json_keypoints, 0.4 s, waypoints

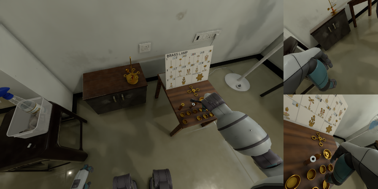R 529 -513 495, -16 -21 -96, 78 -62 0, 28, tips 22 25 153, 22 91 155, 8 55 93. L 200 339 336, -1 0 -100, -100 0 1, 45, tips 21 -25 153, 30 -91 154, 6 -91 154. Base. Head -7 58. Camera 246 -8 1214, 52 -6 -85, -12 -99 0
{"right": {"points": [548.3, -487.7, 610.5, 509.9, -498.3, 494.8, 547.1, -528.0, 495.0], "thumb": [21.6, 25.1, 153.2], "index": [21.8, 91.5, 155.1], "middle": [8.4, 54.6, 92.9]}, "left": {"points": [201.3, 339.2, 456.2, 167.6, 339.2, 336.5, 233.1, 339.3, 336.0], "thumb": [21.3, -25.0, 152.7], "index": [29.8, -90.7, 154.5], "middle": [5.8, -91.2, 154.2]}, "base": [0.0, 0.0, 0.000], "head": [-0.122, 1.014]}

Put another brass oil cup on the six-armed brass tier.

{"right": {"points": [550.3, -486.6, 563.7, 511.8, -497.0, 448.0, 549.3, -527.0, 448.2], "thumb": [21.7, 25.0, 153.2], "index": [21.7, 91.2, 155.1], "middle": [8.0, 54.7, 92.5]}, "left": {"points": [201.3, 339.2, 456.2, 167.6, 339.2, 336.5, 233.2, 339.2, 336.0], "thumb": [21.4, -24.8, 152.8]}, "base": [0.1, 0.0, 0.000], "head": [-0.119, 1.014]}
